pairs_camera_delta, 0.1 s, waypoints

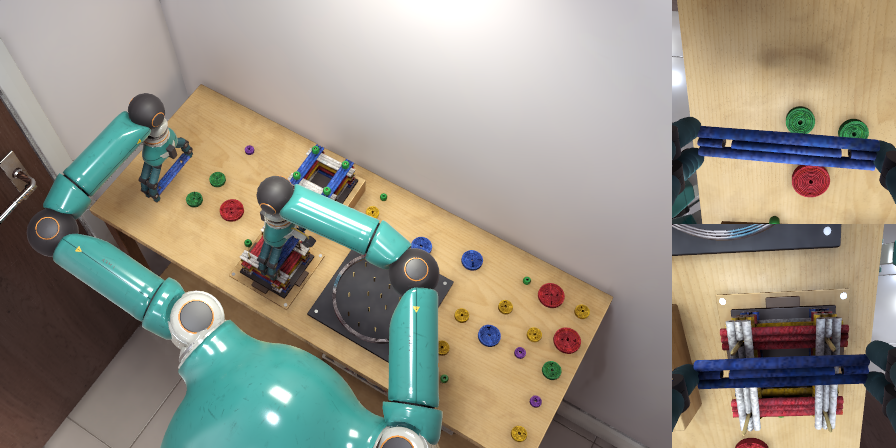R -109 55 1671, 2 47 88, -53 75 -39, 115, tips 0 -68 146, 12 64 147, -12 64 147. L -377 -114 1755, 1 48 88, 54 -74 40, 115, tips 0 68 145, 12 -64 146, -12 -64 146. Base. Camera 1612, -2 -48 -88

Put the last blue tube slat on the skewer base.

R: position x=+6 y=+5 z=+0 grip=-15 thumb thumb_x=+0 thumb_y=+8 thumb_z=+2 index index_x=+0 index_y=-7 index_z=+2 middle middle_x=+0 middle_y=-8 middle_z=+2 | L: position x=+0 y=+0 z=+0 rotation rx=+0.2 ry=+0.0 rz=-0.2 grip=-15 thumb thumb_x=+0 thumb_y=-10 thumb_z=+2 index index_x=+0 index_y=+8 index_z=+2 middle middle_x=+0 middle_y=+8 middle_z=+2 | base forward=+0 left=-1 turn_left=+0.0
